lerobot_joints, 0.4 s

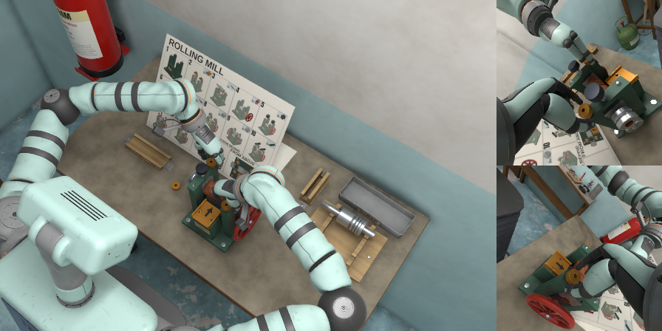R joints 92 63 -65 114 131 -69 -2, 432 -58 188, 0 0 -100, 0 100 0, 20, tips 12 17 104, 12 63 106, 5 37 62. L joints 89 52 -59 95 133 -80 -8, 505 47 188, 0 0 -100, 0 100 0, 20, tips 13 -16 104, 13 -62 105, 5 -36 62. Torso joints 199. Base. Camera 16 -444 1335, 40 31 -86, 60 -80 -1
{"right_j1.pos": 92.5, "right_j2.pos": 63.0, "right_j3.pos": -65.3, "right_j4.pos": 114.0, "right_j5.pos": 130.5, "right_j6.pos": -69.0, "right_j7.pos": -2.5, "right_grip.pos": 25, "right_thumb_x.pos": 12.0, "right_thumb_y.pos": 16.5, "right_thumb_z.pos": 104.5, "right_index_x.pos": 12.5, "right_index_y.pos": 62.6, "right_index_z.pos": 105.9, "right_middle_x.pos": 5.0, "right_middle_y.pos": 36.5, "right_middle_z.pos": 62.0, "left_j1.pos": 89.5, "left_j2.pos": 52.2, "left_j3.pos": -59.4, "left_j4.pos": 94.6, "left_j5.pos": 132.5, "left_j6.pos": -80.2, "left_j7.pos": -7.7, "left_grip.pos": 25, "left_thumb_x.pos": 12.6, "left_thumb_y.pos": -16.5, "left_thumb_z.pos": 104.5, "left_index_x.pos": 12.8, "left_index_y.pos": -62.0, "left_index_z.pos": 105.2, "left_middle_x.pos": 4.8, "left_middle_y.pos": -36.3, "left_middle_z.pos": 61.9, "t1.pos": 199.4, "forward.pos": 0.0, "left.pos": 0.0, "turn_left.pos": 0.0}

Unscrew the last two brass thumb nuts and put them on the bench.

{"right_j1.pos": 92.5, "right_j2.pos": 63.0, "right_j3.pos": -65.3, "right_j4.pos": 114.0, "right_j5.pos": 130.5, "right_j6.pos": -69.0, "right_j7.pos": -2.5, "right_grip.pos": 14, "right_thumb_x.pos": 12.1, "right_thumb_y.pos": 21.5, "right_thumb_z.pos": 104.5, "right_index_x.pos": 12.5, "right_index_y.pos": 54.6, "right_index_z.pos": 104.9, "right_middle_x.pos": 4.8, "right_middle_y.pos": 37.1, "right_middle_z.pos": 61.4, "left_j1.pos": 89.5, "left_j2.pos": 52.2, "left_j3.pos": -59.4, "left_j4.pos": 94.6, "left_j5.pos": 132.5, "left_j6.pos": -80.2, "left_j7.pos": -7.7, "left_grip.pos": 15, "left_thumb_x.pos": 12.6, "left_thumb_y.pos": -21.5, "left_thumb_z.pos": 104.5, "left_index_x.pos": 12.8, "left_index_y.pos": -57.0, "left_index_z.pos": 105.3, "left_middle_x.pos": 4.8, "left_middle_y.pos": -36.5, "left_middle_z.pos": 62.1, "t1.pos": 199.4, "forward.pos": 0.1, "left.pos": 0.1, "turn_left.pos": 0.0}
